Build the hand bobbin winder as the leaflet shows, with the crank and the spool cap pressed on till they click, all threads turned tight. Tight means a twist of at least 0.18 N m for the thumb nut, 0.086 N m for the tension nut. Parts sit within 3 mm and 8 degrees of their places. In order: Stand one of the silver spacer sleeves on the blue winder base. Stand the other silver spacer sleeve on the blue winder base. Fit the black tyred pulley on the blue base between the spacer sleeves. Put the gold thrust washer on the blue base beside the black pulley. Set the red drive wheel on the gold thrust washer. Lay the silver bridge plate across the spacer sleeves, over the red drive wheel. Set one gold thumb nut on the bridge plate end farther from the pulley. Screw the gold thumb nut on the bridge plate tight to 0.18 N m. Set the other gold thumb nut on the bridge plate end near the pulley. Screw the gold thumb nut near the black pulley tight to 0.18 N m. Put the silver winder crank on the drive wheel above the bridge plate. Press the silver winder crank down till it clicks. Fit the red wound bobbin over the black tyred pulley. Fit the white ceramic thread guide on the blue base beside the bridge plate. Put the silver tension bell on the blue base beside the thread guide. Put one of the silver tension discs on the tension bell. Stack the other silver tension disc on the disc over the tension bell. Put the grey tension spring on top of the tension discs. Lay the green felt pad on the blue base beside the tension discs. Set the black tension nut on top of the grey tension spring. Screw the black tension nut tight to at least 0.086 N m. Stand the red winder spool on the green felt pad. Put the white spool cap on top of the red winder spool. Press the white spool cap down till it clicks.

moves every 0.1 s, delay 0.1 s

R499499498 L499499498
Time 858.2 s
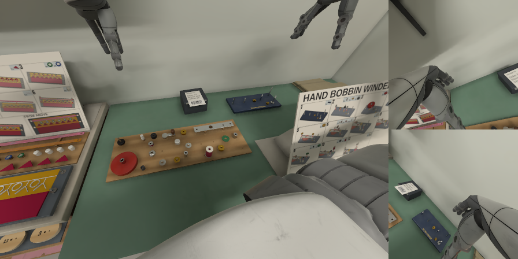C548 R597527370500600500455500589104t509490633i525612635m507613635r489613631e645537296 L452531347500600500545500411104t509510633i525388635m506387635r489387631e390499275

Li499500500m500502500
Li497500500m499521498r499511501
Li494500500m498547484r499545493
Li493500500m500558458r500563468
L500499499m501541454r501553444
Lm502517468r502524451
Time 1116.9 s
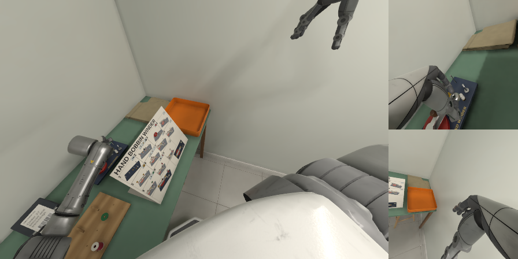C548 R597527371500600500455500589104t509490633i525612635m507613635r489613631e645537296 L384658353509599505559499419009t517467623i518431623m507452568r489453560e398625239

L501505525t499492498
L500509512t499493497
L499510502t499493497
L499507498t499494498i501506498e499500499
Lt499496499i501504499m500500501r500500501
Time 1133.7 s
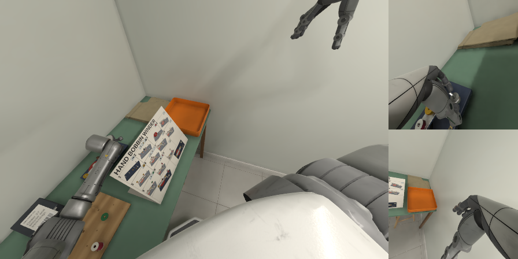C548 R597527370500600500455500589104t509490633i525612635m507613635r489613631e645537296 L385670363508599506559500419019t516474622i517424623m507453580r490457571e403623250

L499473494
L501479477
L502488457500501500500e489510463
L502495446500502500500e488512452
L502498443
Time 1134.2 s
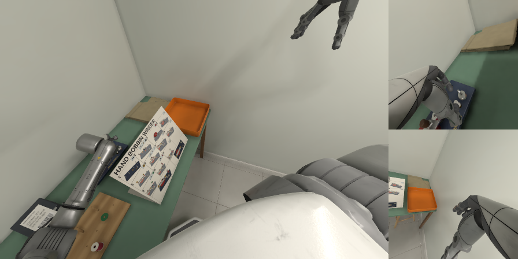C549 R597527370500600500455500589104t509490633i525612635m507613635r489613631e645537296 L385661353508599507559501419020t516474622i517424623m507453580r490457571e399625241

L502501443499502499500
L503501444499502499500
L503500444499502499500
L502500443499502499500
L502500442499502500500
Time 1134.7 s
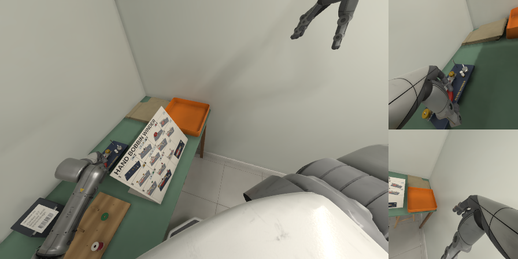C548 R597527371500600500455500589104t509490633i525612635m507613635r489613631e645537296 L387660324508599507556501417020t516474622i517424623m507453580r490457571e397630213

L502501443499502500500e498493445
L502501443499502499500
L502500443499502499500
L503501443500502499500
L503502443500502499500
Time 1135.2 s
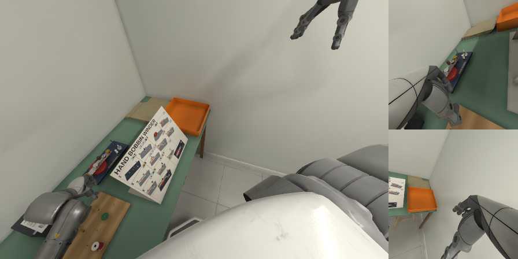C548 R597527371500600500455500589104t509490633i525612635m507613635r489613631e645537297 L389660295508599506554501416020t516474622i517424623m507453580r490457571e398626183

L503503444499503500500
L502504444499503500500
L502505444
L502505444500502499500
L502505443
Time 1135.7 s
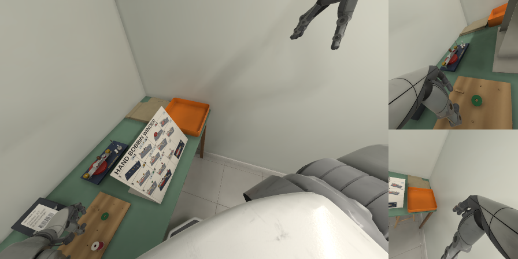C548 R597527371500600500455500589104t509490633i525612635m507613635r489613631e645537297 L390661265509599506550501413020t516474622i517424623m507453580r490457571e405614152

L503505444500502500500
L503505444
L503505444499502500500
L503506444
L502506445500501500500
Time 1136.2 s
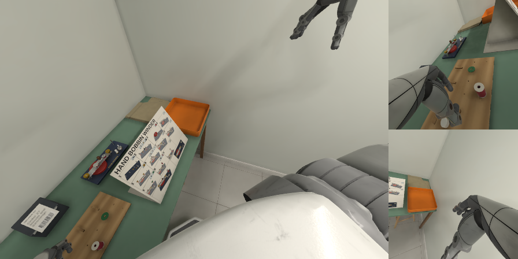C548 R597527371500600500455500589104t509490633i525612635m507613635r489613631e645537297 L392664235509599505547500412020t516474622i517424623m507453580r490457571e417592127

L502505446500501500500
L502505450500501500500
L501507460500501500500
L501509473
L500511486
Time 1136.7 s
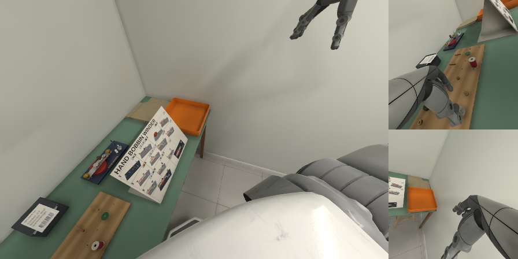C548 R597527371500600500455500589104t509490633i525612635m507613635r489613631e645537297 L394667207509599505545501410020t516474622i517424623m507453580r490457571e428570115

L500512495
hold
L499502500
hold
hold
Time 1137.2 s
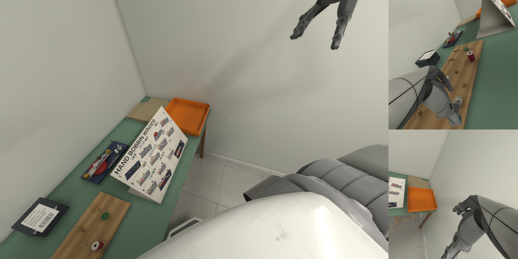C548 R597527371500600500455500589104t509490633i525612635m507613635r489613631e645537297 L394671205509599505545501410020t516474622i517424623m507453580r490457571e429572115

hold
hold
L500501500
L499501500
hold
L499500500
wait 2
L500505500
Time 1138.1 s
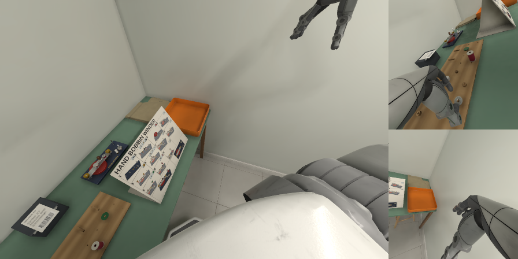C548 R597527371500600500455500589104t509490633i525612635m507613635r489613631e645537297 L394671205509599505545500410020t516474622i517424623m507453580r490457571e429572115

L500509500
L500510500
L500510499
L499509499
L499507500
